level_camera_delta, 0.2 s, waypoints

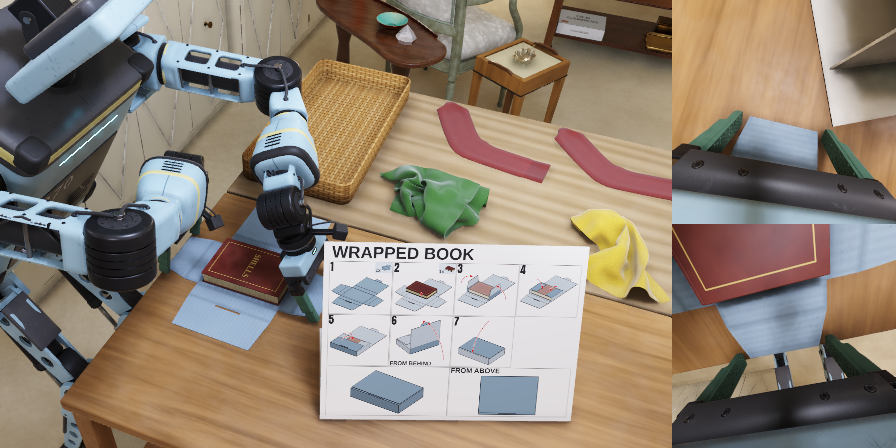R -276 974 996, -14 99 5, -35 0 -94, 110. L 19 973 880, 39 91 -15, -35 0 -94, 110. Base. Camera 991, 3 67 74, 100 -4 0

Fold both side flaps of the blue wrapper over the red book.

R500501500500500499500 L500500500501501500500 B500500500
